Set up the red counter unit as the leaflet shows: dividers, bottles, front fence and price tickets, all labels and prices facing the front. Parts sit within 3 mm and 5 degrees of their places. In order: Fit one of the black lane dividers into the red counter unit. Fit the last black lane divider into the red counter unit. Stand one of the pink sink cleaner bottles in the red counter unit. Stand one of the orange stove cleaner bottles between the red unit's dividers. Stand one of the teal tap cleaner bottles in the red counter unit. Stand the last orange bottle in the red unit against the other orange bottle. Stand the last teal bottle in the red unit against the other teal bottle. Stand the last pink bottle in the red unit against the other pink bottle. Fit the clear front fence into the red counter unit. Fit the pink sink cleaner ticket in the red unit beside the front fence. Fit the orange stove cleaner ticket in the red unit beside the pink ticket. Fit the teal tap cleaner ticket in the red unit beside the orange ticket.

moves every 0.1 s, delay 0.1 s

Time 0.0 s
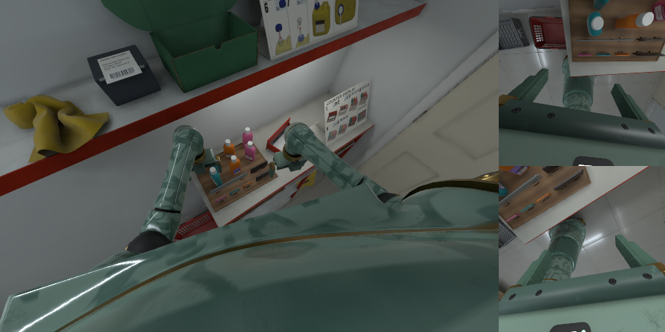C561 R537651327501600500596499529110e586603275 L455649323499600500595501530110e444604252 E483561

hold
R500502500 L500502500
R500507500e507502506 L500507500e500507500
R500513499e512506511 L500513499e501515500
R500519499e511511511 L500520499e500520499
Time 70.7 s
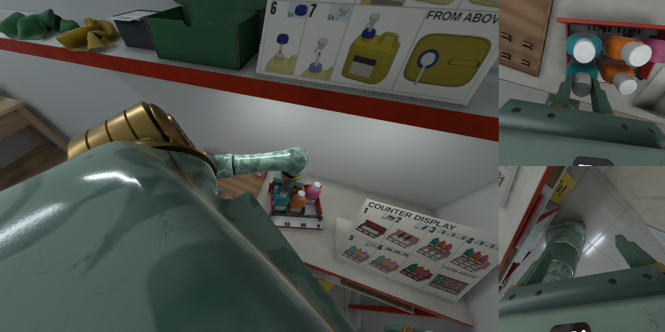C552 R600654220501600500554499416110e580593151 L535655336499600501597501478031e464601327 E557551

hold
L500499499
hold
hold
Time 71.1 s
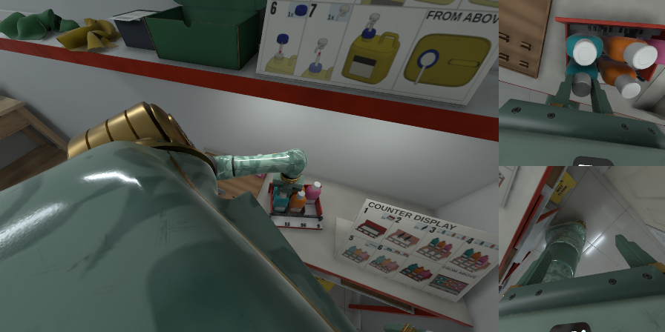C552 R600654220501600500554499416110e580593151 L535657336499600501597501478031e464601326 E557551

hold
L500500500
L500501500
L500501500
L500501500500500500510
L500501500500500500508
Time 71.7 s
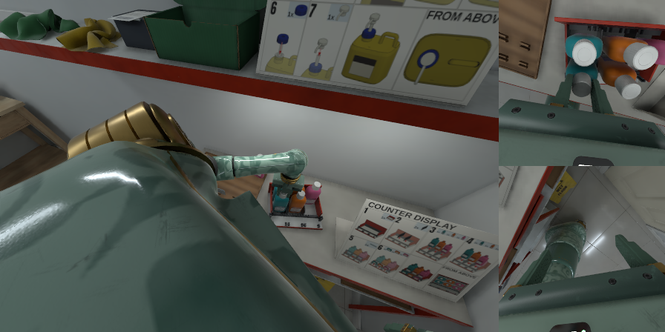C552 R600654220501600500554499416110e580593151 L535657336499600501597501477031e464601326 E557551

hold
hold
L500499500
L499494500
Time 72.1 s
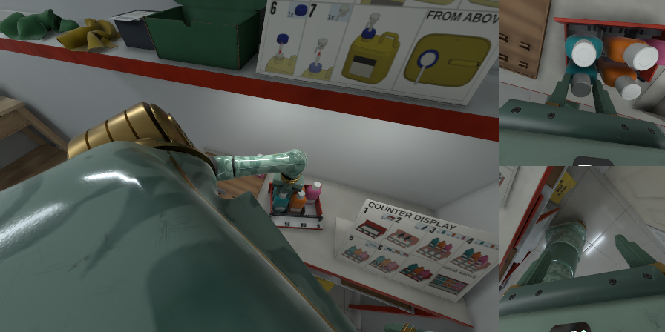C552 R600654220501600500554499416110e580593151 L535658336499600501597501477039e464601326 E557551

L499488500
L500485500
L500485501
L498486506
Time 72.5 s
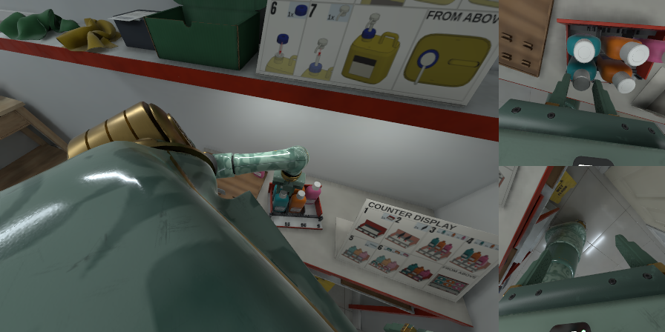C552 R600654220501600500554499416110e580593151 L535653336499600501597501477039e464600328 E557551

L496487513
L493487525500502500500
L490486536500504500513
L486489542500505500500e492488512
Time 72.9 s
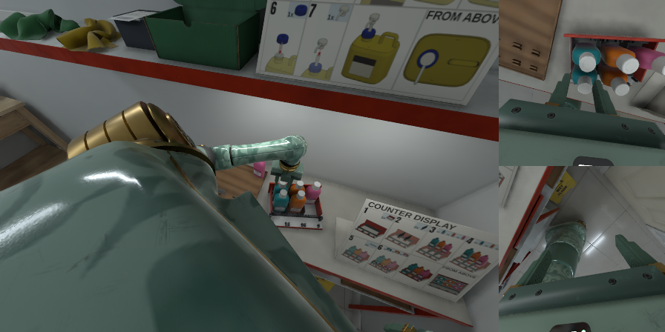C552 R600654220501600500554499416110e580593151 L533647345499600501597501475040e462597332 E557551

L483494545500506500500e492490510
L481500546500507500500e492490509
L480503545501507500500e494491508
L479506545501506500500
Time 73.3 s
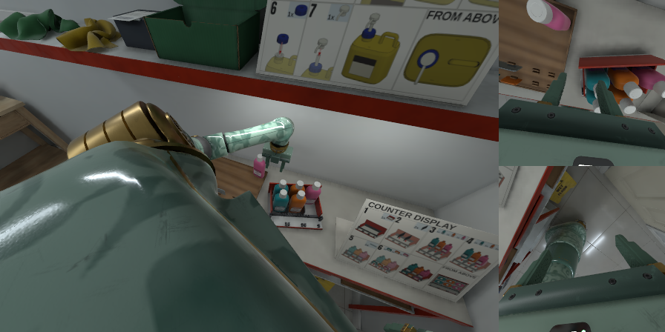C552 R600654220501600500554499416110e580593151 L525645365499600500594501466052e459592337 E557551

L479508544501505500500
L480508541501503500500
L482508535
L487507524
